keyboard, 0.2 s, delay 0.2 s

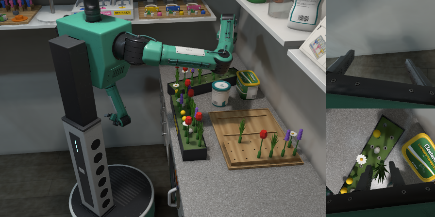R 370 771 1755, 10 97 23, 92 0 -40, 36. L -396 1353 1864, -54 44 72, 75 64 16, 110. Base. Camera 1939, -1 56 83, 100 2 0

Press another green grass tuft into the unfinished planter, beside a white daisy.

R> a3 f25 w16 q1 x10
